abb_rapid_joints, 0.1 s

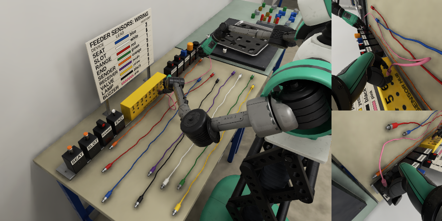R joints 45 46 -35 45 83 -55 -140, 609 -498 61, 69 -34 -64, -3 87 -48, 13, tips 15 27 125, 15 67 125, 7 43 67, -10 40 60, -22 40 54. L joints 53 17 -72 70 45 -32 -55, 605 -37 62, 73 9 -68, 2 99 15, 13, tips 15 -28 124, 15 -68 125, 7 -44 67, -10 -41 60, -22 -40 54. Torso joints 385. Base. Camera 55 764 840, 40 -61 -69, -84 -55 -1
T_ROB_R: MoveAbsJ [45.0,46.2,-34.6,45.3,83.4,-54.8,-139.7], vmax, fine, tool0;
T_ROB_R: g_MoveTo 13.2;
T_ROB_R: Set_thumb [15.1,26.7,124.5];
T_ROB_R: Set_index [15.1,66.5,125.3];
T_ROB_R: Set_middle [6.6,43.3,67.5];
T_ROB_R: Set_ring [-9.8,40.4,60.2];
T_ROB_R: Set_little [-21.9,40.5,54.3];
T_ROB_L: MoveAbsJ [53.5,16.8,-72.4,69.7,44.8,-32.1,-54.9], vmax, fine, tool0;
T_ROB_L: g_MoveTo 13.2;
T_ROB_L: Set_thumb [15.2,-27.7,124.1];
T_ROB_L: Set_index [14.8,-68.0,124.9];
T_ROB_L: Set_middle [6.7,-43.8,67.3];
T_ROB_L: Set_ring [-9.7,-41.4,60.3];
T_ROB_L: Set_little [-21.9,-40.3,54.2];
Set_torso [385.4];
Set_base [0.0,0.0,0.0];

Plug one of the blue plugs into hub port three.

T_ROB_R: MoveAbsJ [43.8,47.4,-34.4,47.9,83.4,-54.8,-138.2], vmax, fine, tool0;
T_ROB_R: Set_thumb [15.1,26.1,124.5];
T_ROB_R: Set_index [14.9,66.3,125.3];
T_ROB_R: Set_middle [6.5,43.3,71.6];
T_ROB_R: Set_ring [-9.9,40.6,62.6];
T_ROB_R: Set_little [-21.9,40.5,57.3];
T_ROB_L: MoveAbsJ [53.2,17.3,-72.1,71.4,43.7,-33.0,-53.8], vmax, fine, tool0;
T_ROB_L: g_MoveTo 13.9;
T_ROB_L: Set_thumb [15.0,-27.2,124.1];
T_ROB_L: Set_index [14.5,-67.5,124.6];
T_ROB_L: Set_middle [6.7,-43.7,70.6];
T_ROB_L: Set_ring [-9.7,-41.4,63.3];
T_ROB_L: Set_little [-22.1,-39.9,55.8];
